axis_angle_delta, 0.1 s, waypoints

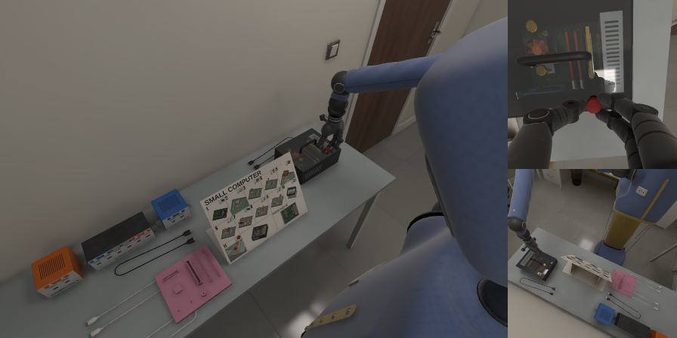R 656 -693 128, 0 -1 -100, -23 -97 1, 14, tips 0 -20 176, 15 17 177, -15 16 178. Base. Camera 135 196 1065, 52 -42 -74, -65 -76 -3

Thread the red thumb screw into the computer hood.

position: 0.0 0.0 -0.1; rotation: -0.04 0.01 -1.00 0.6; gripper: 0.0; thumb: 0.0 1.1 -0.5; index: 0.0 -0.9 -0.3; middle: 0.0 -0.8 -0.3
base: 0.0 0.0 0.0
